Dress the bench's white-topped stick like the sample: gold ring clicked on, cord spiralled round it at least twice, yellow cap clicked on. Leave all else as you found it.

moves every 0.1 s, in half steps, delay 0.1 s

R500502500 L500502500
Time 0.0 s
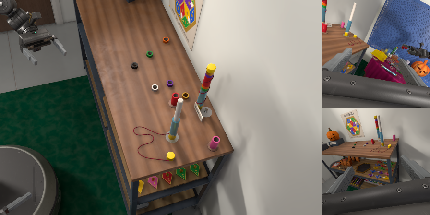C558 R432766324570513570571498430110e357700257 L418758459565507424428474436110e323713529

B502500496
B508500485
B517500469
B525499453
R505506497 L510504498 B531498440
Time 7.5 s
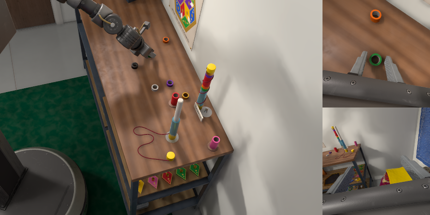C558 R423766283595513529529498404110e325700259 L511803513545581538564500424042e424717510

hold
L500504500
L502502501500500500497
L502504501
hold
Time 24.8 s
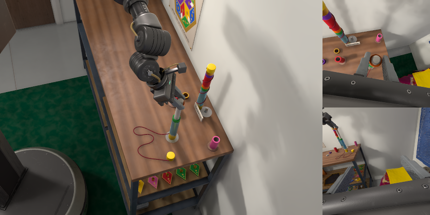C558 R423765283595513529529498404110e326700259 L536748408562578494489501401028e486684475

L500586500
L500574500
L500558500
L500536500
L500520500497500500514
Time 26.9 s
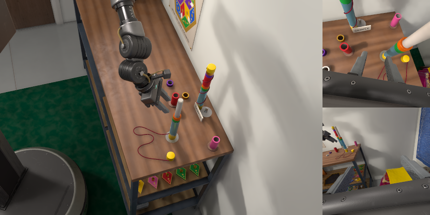C558 R423765283595513529529498404110e326700259 L527774425560579492486500401042e476690492

L531538593502506501500
L527532573502506501500
L521526552
L514520530
L508516512
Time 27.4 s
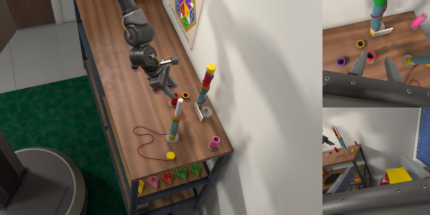C558 R423765283595513529529498404110e326700259 L534783446559580489481500402042e471688501

L502510501
hold
hold
L502508501
L503516500
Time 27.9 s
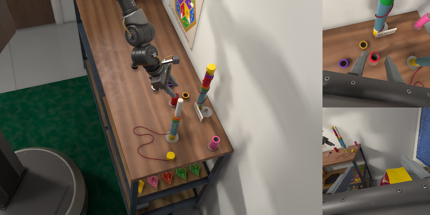C558 R423765283595513529529498404110e326700259 L535784448559580489481500402042e471688501

L506530500499502502500
L510540498
L511546499
L508544497
L507534498
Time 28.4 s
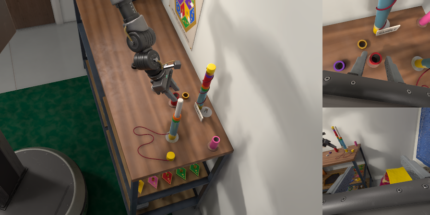C558 R423766283595513529529498404110e326700259 L537792448558580488480500402042e471693497

L506522500
L503512500
hold
hold
L500502500500500500497
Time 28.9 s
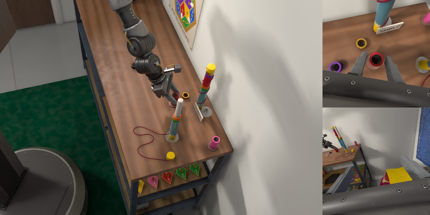C558 R423765283595513529529498404110e326700259 L538796447558580488480500402042e471696493

L502502501500500500496
hold
L500502500500500500497
hold
L500502500500500500497
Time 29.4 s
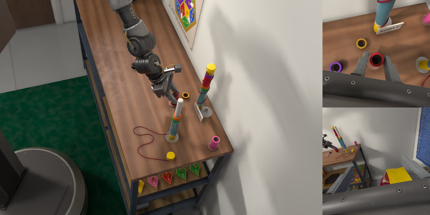C558 R423765283595513529529498404110e326700259 L538796447558580488480500402035e471696493

hold
L500502500500500500497
L500502500
L500502500500500500497
hold
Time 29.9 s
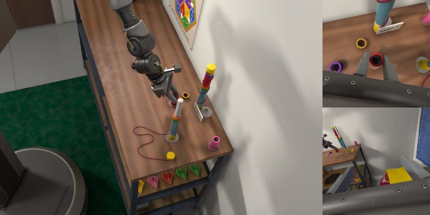C558 R423765283595513529529498404110e326700259 L538796447558580488480500402029e471696493

hold
L500494500
L500482500
L500462500
L500442497e511456530
L499422489
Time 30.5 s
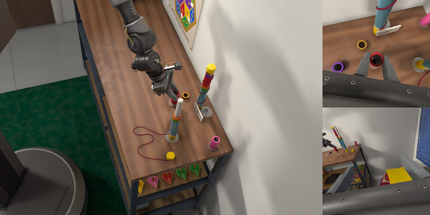C558 R423766283595513529529498404110e326700259 L538791447558580488480500402028e471694495

L500412479
L499402465
L498396453
L497392445
L497392445
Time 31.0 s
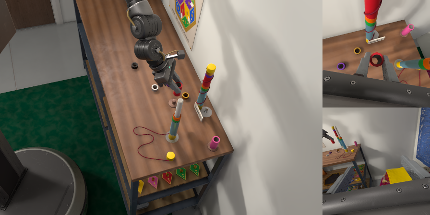C558 R423765283595513529529498404110e326700259 L538767440559580488480500402028e475682501

L496392444
L496394444e539450467
L497394442e544446459
L497398442e545448449
L496414438e544454440
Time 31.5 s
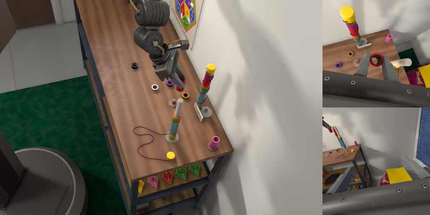C558 R423765283595513529529498404110e326700259 L536740426559580488480500402028e482671496

L494438437
L495466435
L496488438
L497504452
L498506472e512488468
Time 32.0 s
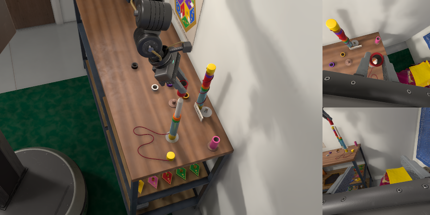C558 R423766283595513529529498404110e326700259 L535728411558580488480500402028e491664481

L499504489e507486485
Le504488495
hold
hold
L500504500
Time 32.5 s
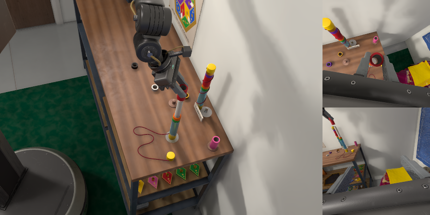C558 R423765283595513529529498404110e326700259 L535729408558580488480500402028e492662477

hold
L500504500
L500508500
L500512500
L500520500500498500500
L500528500
L500546500
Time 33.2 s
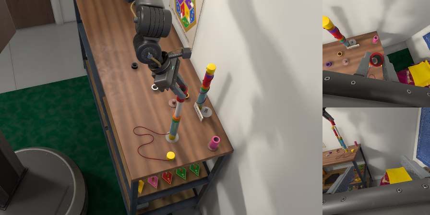C558 R423765283595513529529498404110e326700259 L535731408558580488481500402028e492664477

L500562500
L500578500
L500584500
L500584500
L500572500
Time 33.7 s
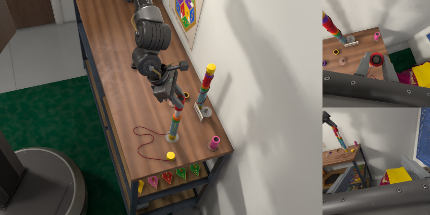C558 R423765283595513529529498404110e326700259 L535746408558581489481500402028e490673477

L500548500
L498526499500500500514
hold
L498504499
hold
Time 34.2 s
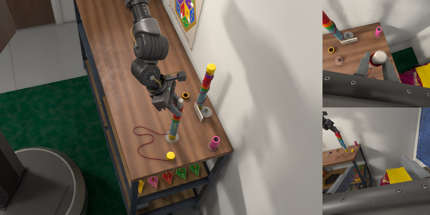C558 R423765283595513529529498404110e326700259 L535756408558580489481500402032e488679476

hold
hold
L493502502
L485502505
L471504509
L460508516
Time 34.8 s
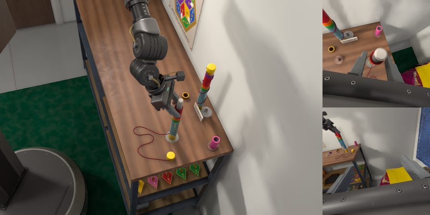C558 R423766283595513529529498404110e326700259 L534756408558581489481500402042e488679477

L457516531500496500500
L461528551500494500500e483504541
L478542571500490500500e478504553
L492552588500486500500e472504560
L504562602500484500500e466506563
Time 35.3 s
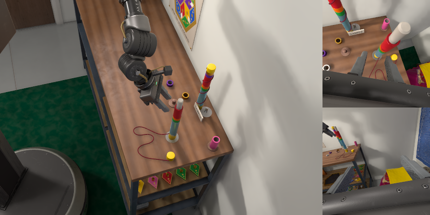C558 R423766283595513529529498404110e326700259 L525761417559580491485500401042e484681485

L512564605500482500500e467504559
L514568610500482500500e467508551
L515564608500482500500e470506543
L515566608500482500500
L515566605500482500500
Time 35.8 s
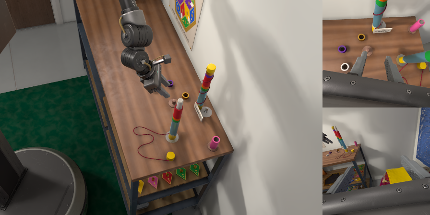C558 R423765283595513529529498404110e326700259 L527776444559581500500500400042e476683498

L514566602500484500500
L511562594500484500500
L510554577500488500500
L510546556500490500500
L507532532
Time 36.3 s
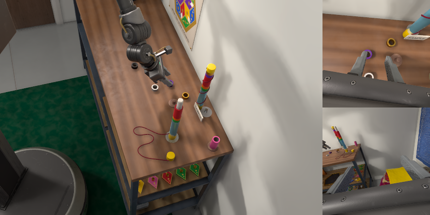C558 R423765283595513529529498404110e326700259 L531791467558581508514500401042e470688503

L504520514
hold
hold
L500502500
hold
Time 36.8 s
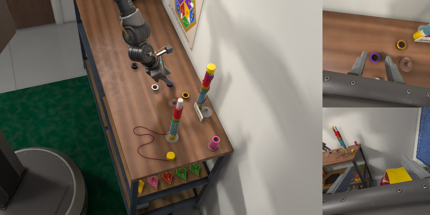C558 R423765283595513529529498404110e326700259 L532796472558581510516500401042e470690502

hold
L503510500
L506518500
L508532499498498499500
L511538502
L510536501
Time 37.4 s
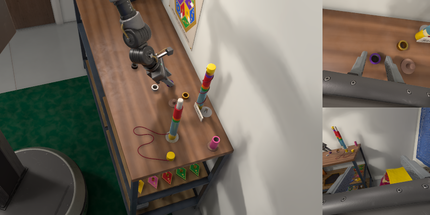C558 R423765283595513529529498404110e326700259 L533800472558581510517500401042e470692500

L509524502501500498500
L503514500
hold
L500502500
L500502500500500500497
L500504500500500500496
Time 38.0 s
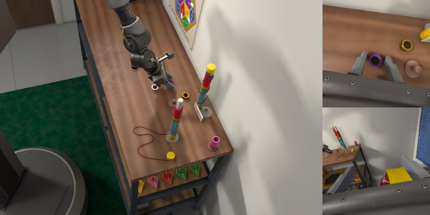C558 R423765283595513529529498404110e326700259 L534804472559580510517500401042e470696495

hold
hold
L500502500500500500497
hold
L500502500500500500497
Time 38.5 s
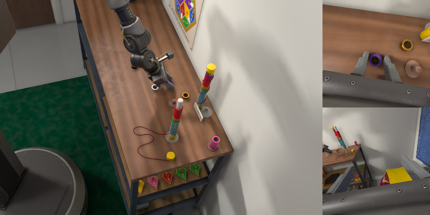C558 R423765283595513529529498404110e326700259 L534804472559580510517500401035e470696495

hold
L502502501500500500497
hold
L500502500500500500497
hold
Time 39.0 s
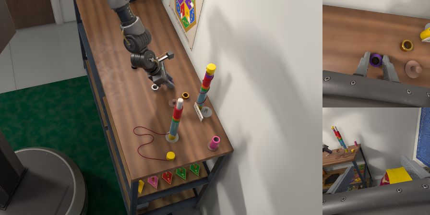C558 R423765283595513529529498404110e326700259 L534804472559580510517500401028e470696495

hold
hold
L499494502
L496484499
L492464493
L491446487500502500500e508454533
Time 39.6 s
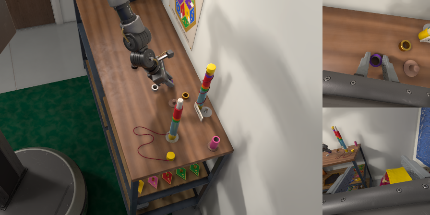C558 R423766283595513529529498404110e326700259 L534802472559580510517500401028e470695497

L493426468500504500500
L497418452500508500500
L499412433500510500500
L505408425500512500500
L505408417500512500500
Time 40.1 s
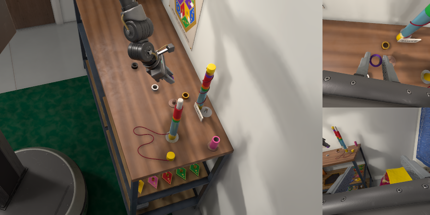C558 R423765283595513529529498404110e326700259 L532782461560580507511500401028e472684503

L507410419500512500500
L505410417500512500500e532462478
L507408419500512500500
L505408417500512500500
L505408417502512501500
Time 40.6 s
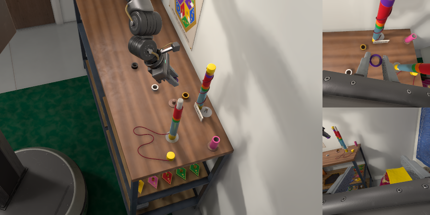C558 R423765283595513529529498404110e326700259 L534758441560580500501500400028e478676500

L505412417500512503500
L505414417499510502500
L504430419500508500500
L504450422500506500500
L505474427502504501500e532478427
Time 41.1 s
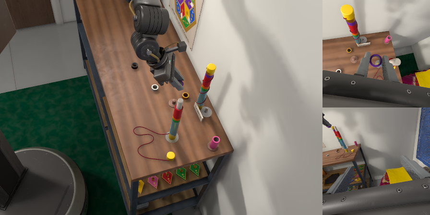C558 R423765283595513529529498404110e326700259 L534738421560580495491500400028e488668487

L505492436
L504504453
L501508472
L500506487
L500504497
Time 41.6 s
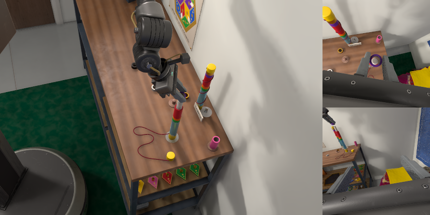C558 R423766283595513529529498404110e326700259 L535736408559580494490500400028e493666473

hold
hold
hold
L500506500500502500500
L500510500
L502516501
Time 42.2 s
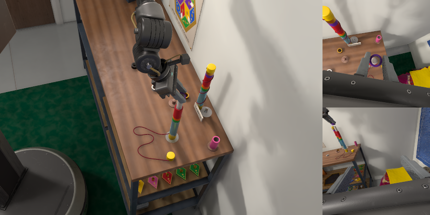C558 R423766283595513529529498404110e326700259 L535736408559580494490500401028e493666472

L502522501
L502536501500502500500
L500546500
L500550500
L500546500
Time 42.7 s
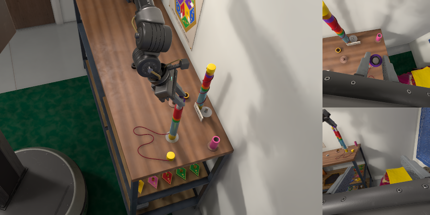C558 R423766283595513529529498404110e326700259 L536743408559580494489500401028e492670473

L500532500
L500518500498500499514
hold
hold
L500502500
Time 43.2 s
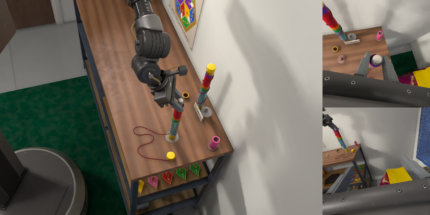C558 R423766283595513529529498404110e326700259 L536749408559580493489500401029e490674474

hold
hold
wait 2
L494502500
L485502503
L471504506
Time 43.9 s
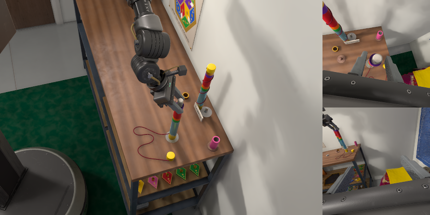C558 R423766283595513529529498404110e326700259 L535749408559580493489500401042e490674474

L461508511
L459520523500498500500
L464536535
L480556554500496500500
L498570567500494500500e475514553
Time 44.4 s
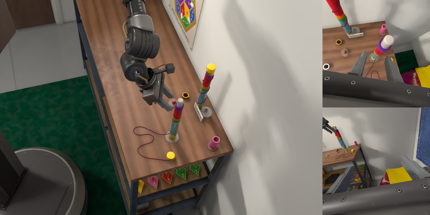C558 R423766283595513529529498404110e326700259 L526754413560580494490500401042e488677478

L516580580500492500500
L529584583500492500500
L537582585498494499500
L546580585500494497500
L554576584500494497500
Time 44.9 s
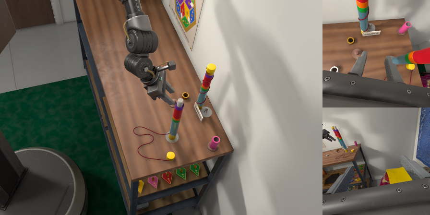C558 R423765283595513529529498404110e325700259 L532773433560580498496500400042e482681489

L558574582498492499500
L559570578498492499500
L555568571500494500500
L547558556501496498500
L535546539
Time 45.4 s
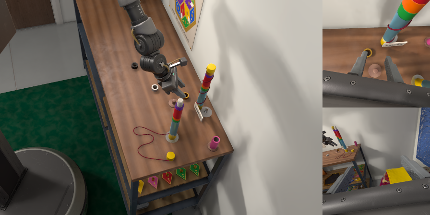C558 R423765283595513529529498404110e326700259 L545790452561579501502500400042e478688490

L523532522500498500500
L512520510
hold
L500506500
hold
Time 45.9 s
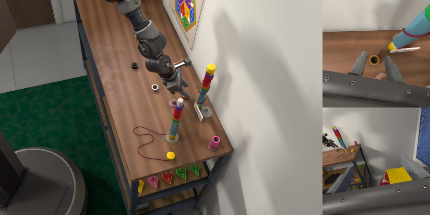C558 R423765283595513529529498404110e326700259 L550796456561579502503500400042e478693485

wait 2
L500510500500498500500
L500518500
L500530500
L504536501498498499500
L504532501
